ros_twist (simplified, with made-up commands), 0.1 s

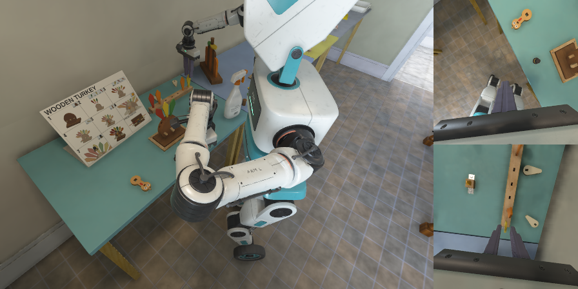R 414 -583 116, 3 -2 -100, 77 -64 3, 25. L 317 84 182, 0 0 -100, 50 -87 0, 0. Base. Camera 306 578 820, -6 -65 -75, -100 1 7

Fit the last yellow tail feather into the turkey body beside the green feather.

right_twist: {linear: {x: -0.004, y: 0.000, z: -0.069}, angular: {x: 0.00, y: 0.00, z: 0.00}}
right_gripper: {position: 0.025}
left_twist: {linear: {x: 0.000, y: 0.000, z: 0.000}, angular: {x: 0.00, y: 0.00, z: 0.00}}
left_gripper: {position: 0.000}
cmd_vel: {linear: {x: 0.000, y: 0.000}, angular: {z: 0.00}}
